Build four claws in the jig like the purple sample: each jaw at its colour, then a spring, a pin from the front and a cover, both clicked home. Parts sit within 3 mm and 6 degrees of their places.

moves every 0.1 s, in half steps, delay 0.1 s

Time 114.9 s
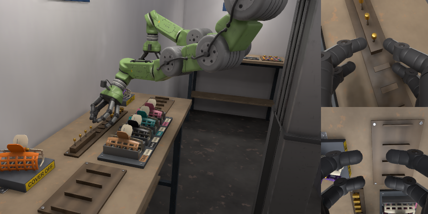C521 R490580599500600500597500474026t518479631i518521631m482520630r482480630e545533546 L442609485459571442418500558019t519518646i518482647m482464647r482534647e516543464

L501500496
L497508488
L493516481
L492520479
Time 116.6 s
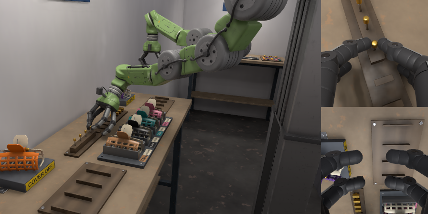C521 R490580599500600500597500474026t518479631i518521631m482520630r482480630e545533546 L439614481459571442418500558006t519511647i518489647m482460647r482541647e514546462

Lt499495498i500507497
Li500508497
Lt501495499i500509497
hold
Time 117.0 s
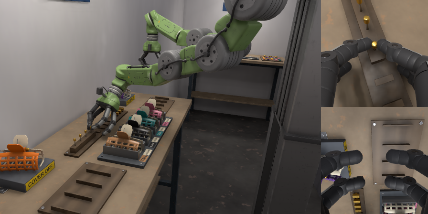C521 R490580599500600500597500474026t518479631i518521631m482520630r482480630e545533546 L439614481459571442418500558004t518510646i518489647m482460647r482541647e514546462

hold
L501480498
L501462498
L504454499502500501500
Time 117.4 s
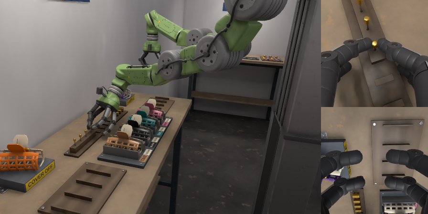C521 R490580599500600500597500474026t518479631i518521631m482520630r482480630e545533546 L439613481459571442418500558004t519510647i518490647m482460647r482541647e514546462

L506452500504498501500
L513442511511490503500
L523430523519482507500
L533422531525476510500
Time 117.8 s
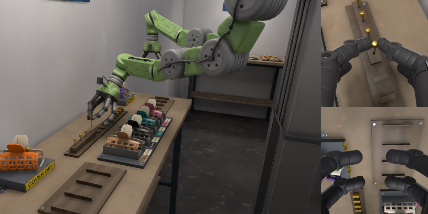C521 R490580599500600500597500474026t518479631i518521631m482520630r482480630e545533546 L440602482460573444417496555004t519510647i518490647m482460647r482541647e517544460

L542418534530470511500
L554434531536466511500
L562456525539464514500
L569476519541462514500
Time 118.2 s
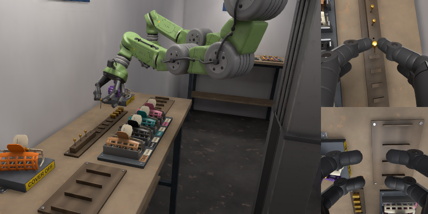C521 R490580599500600500597500474026t518479631i518521631m482520630r482480630e545533547 L449587490464581454409479535004t519510647i518490647m482460647r482541647e521541458

L574488515541460514500
L578496514541460514500
L581500516543460513500
L581500516543460513500
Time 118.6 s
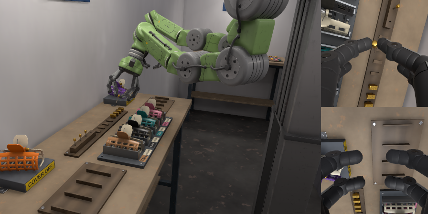C521 R490580599500600500597500474026t518479631i518521631m482520630r482480630e545533547 L464584494465589471407463500004t519510647i518490647m482460647r482541647e530546451

L582500513541460514500
L582502513541460514500
L583502515543462513500
L583502515543462513500
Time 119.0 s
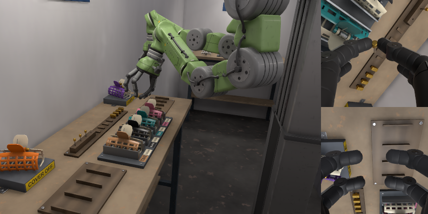C521 R490580599500600500597500474026t518479631i518521631m482520630r482480630e545533547 L481583498461591489417460461004t519510647i518490647m482460647r482541647e541556443

L580502514541462514500
L580504514541462514500
L577506517541462514500
L565512520539464512500
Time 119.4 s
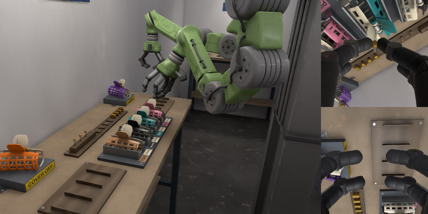C521 R490580599500600500597500474026t518479631i518521631m482520630r482480630e545533547 L499584502452587505437469429004t519510647i518490647m482460647r482541647e550564434

L554522523536468511500
L541536528530474511500
L527546532525478508500
L517552533522482504500
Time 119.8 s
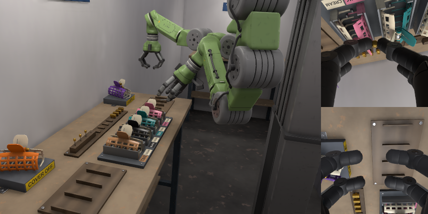C521 R490580599500600500597500474026t518479631i518521631m482520630r482480630e545533547 L510588508441580514458485410004t519510647i518490647m482460647r482541647e554570429

L511554532520484505500
L505548528516486506500
L502538522514488505500
L494522516509494502500
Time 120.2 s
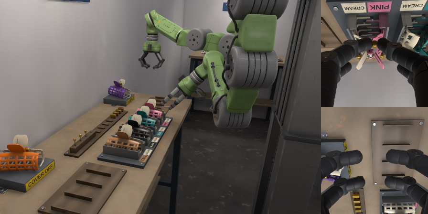C521 R490580599500600500597500474026t518479631i518521631m482520630r482480630e545533547 L512599515436575517470496405004t519510647i518490647m482460647r482541647e555573430

L486510510504498501500
hold
hold
L499498498
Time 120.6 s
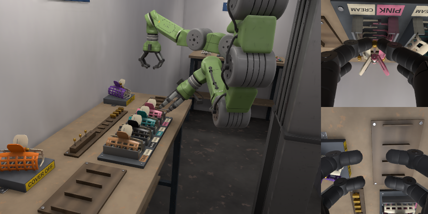C521 R490580599500600500597500474026t518479631i518521631m482520630r482480630e545533547 L510603518435574518473500404004t519510647i518490647m482460647r482541647e555574432

L499498498
L499498498
L494496500
L486496502
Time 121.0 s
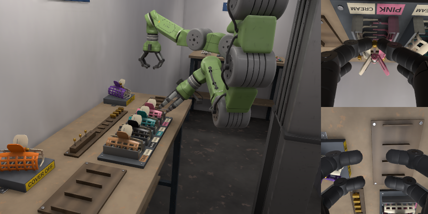C521 R490580599500600500597500474026t518479631i518521631m482520630r482480630e545533547 L510603518435574518473500404004t519510647i518490647m482460647r482541647e555574432

L482498501501502498500
L484498500
L489498499
L498498499500500500500
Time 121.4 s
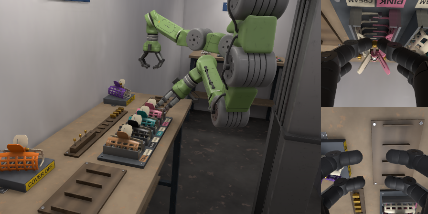C521 R490580599500600500597500474026t518479631i518521631m482520630r482480630e545533547 L506602519436574519472501404004t519510647i518490647m482460647r482541647e554574432

hold
hold
L500500500
L498500501
L496500499
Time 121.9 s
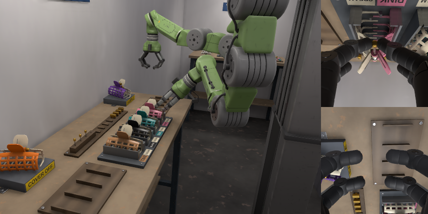C521 R490580599500600500597500474026t518479631i518521631m482520630r482480630e545533547 L506602519436574519472500404004t519510647i518490647m482460647r482541647e554574433

L496500499
L496498499
L496498499
hold
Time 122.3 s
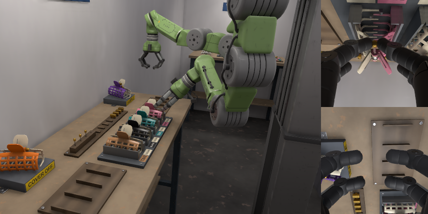C521 R490580599500600500597500474026t518479631i518521631m482520630r482480630e545533547 L504603520436574519473500404004t519510647i518490647m482460647r482541647e553574433

hold
hold
L498498499
L494498500499500502500
L492498500
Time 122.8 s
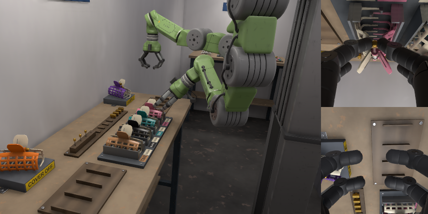C521 R490580599500600500597500474026t518479631i518521631m482520630r482480630e545533547 L504602520436574519473500404004t519510647i518490647m482460647r482541647e553574434

L494498500
L496498499
L496500499
L496500499
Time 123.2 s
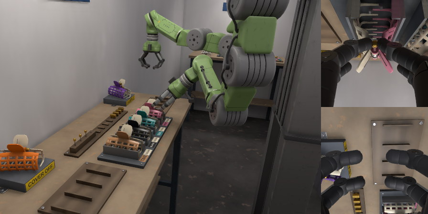C521 R490580599500600500597500474026t518479631i518521631m482520630r482480630e545533547 L502602520435574518473499404004t519510647i518490647m482460647r482541647e553574434

L498498499
L498498499
hold
L496500499
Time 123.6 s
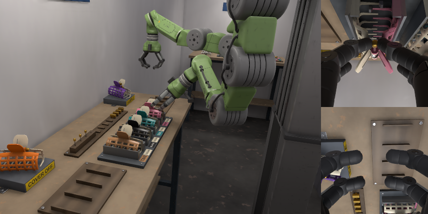C521 R490580599500600500597500474026t518479631i518521631m482520630r482480630e545533547 L501602521435574518473499404004t519510647i518490647m482460647r482541647e553573435

hold
L496500499t499500500i500501500
Lt499499499i500501499
hold
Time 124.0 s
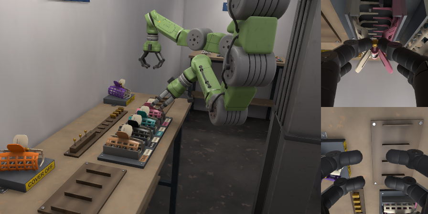C521 R490580599500600500597500474026t518479631i518521631m482520630r482480630e545533547 L501602521435574518473500404005t519511647i518490647m482460647r482541647e553573435

Lt499497498
Lt500496498i500503499
Lt500495498i500504499
Lt500505498i500495499
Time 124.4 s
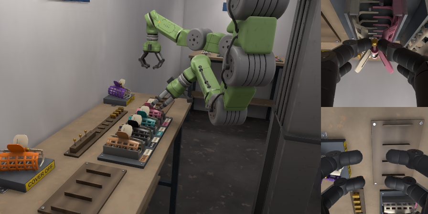C521 R490580599500600500597500474026t518479631i518521631m482520630r482480630e545533547 L501603521435574518473499404005t518510646i518489647m482460647r482541647e552573435

Lt500511499i500489499
Lt500517498i500489498
Lt500507501i500493500
Lt500499502i500500501
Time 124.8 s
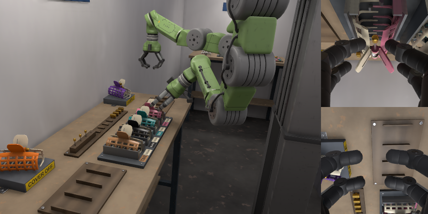C521 R490580599500600500597500474026t518479631i518521631m482520630r482480630e545533547 L500603521435574518473499404027t518523645i518480645m482460647r482541647e552573435

Lt500494502
Li500503501
hold
hold
hold
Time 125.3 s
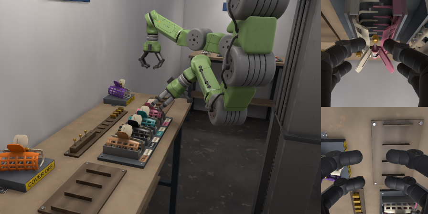C521 R490580599500600500597500474026t518479631i518521631m482520630r482480630e545533547 L500603521435574518473499404021t518518647i518482647m482460647r482541647e552573435

L515482494
L526466489
L522454480495504497500
L506448469486512495500
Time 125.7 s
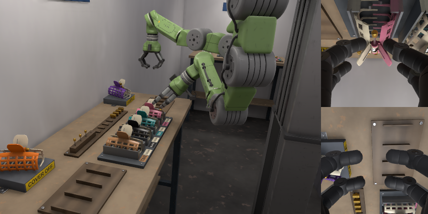C521 R490580599500600500597500474026t518479631i518521631m482520630r482480630e545533547 L504598520435574518472499404020t518518647i518482647m482460647r482541647e553573434

L483442453477520492500
Re498502501 L464440441468528488500e487474497
L452452445461534488500
L449470456459536486500
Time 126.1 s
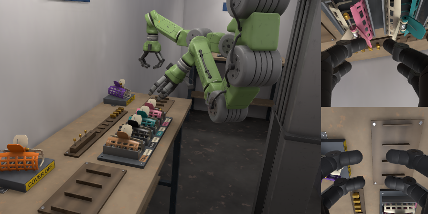C521 R490579599500600500597500474026t518479631i518521631m482520630r482480630e545533547 L499586510443581514455484412020t518518647i518482647m482460647r482541647e552570433

L447486463457538485500
L444492469457538485500
L442496470457538487500
L440496470457538487500
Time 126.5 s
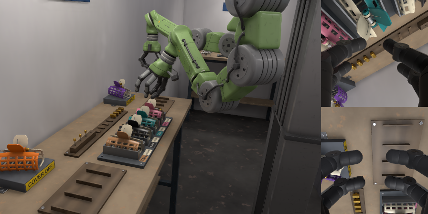C521 R490580599500600500597500474026t518479631i518521631m482520630r482480630e545533547 L488584502455589502431467436020t518518647i518482647m482460647r482541647e546564438

L440498468457538487500
L442498468457538485500
L442498470459538486500
L442498470459538486500
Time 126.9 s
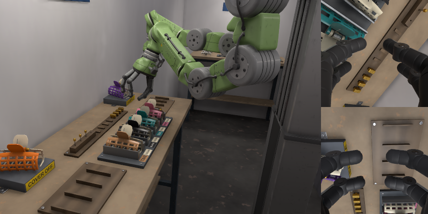C521 R490580599500600500597500474026t518479631i518521631m482520630r482480630e545533547 L475584495464592484413460470020t518518647i518482647m482460647r482541647e538555444

L442498470457540487500
L442500470457540487500
L445504471459538486500
L449508472459538484500
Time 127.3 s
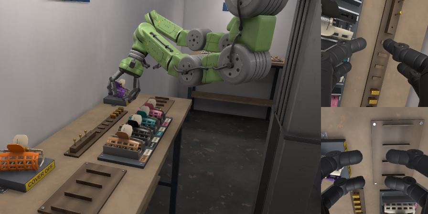C521 R490580599500600500597500474026t518479631i518521631m482520630r482480630e545533547 L462584489466588465406467508020t518518647i518482647m482460647r482541647e530547450

L456512475459538486500
L460520475463536487500
L460530475473528491500
L460538475480520495500
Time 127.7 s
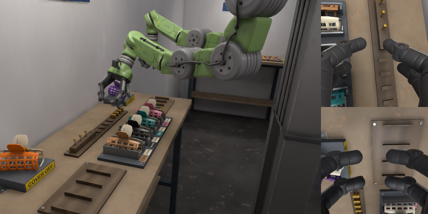C521 R490580599500600500597500474026t518479631i518521631m482520630r482480630e545533546 L452588484464579450410485540020t518518647i518482647m482460647r482541647e524543455

L467548476484514496500
L472554479487512497500
L476558481489514497500
L479558483489514497500
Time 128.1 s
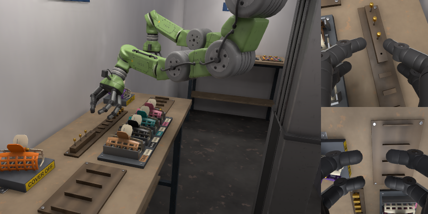C521 R490580599500600500597500474026t518479631i518521631m482520630r482480630e545533546 L444598479462574445414494551020t518518647i518482647m482460647r482541647e520545456

L481550484489512497500
L486538487491508498500
L494522493
L501508496500502500500
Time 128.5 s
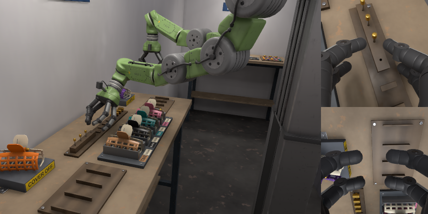C521 R490580599500600500597500474026t518479631i518521631m482520630r482480630e545533547 L440608477459570442418500557020t518518647i518482647m482460647r482541647e517548457

hold
hold
L497504490e499514496
L493512483e496516493
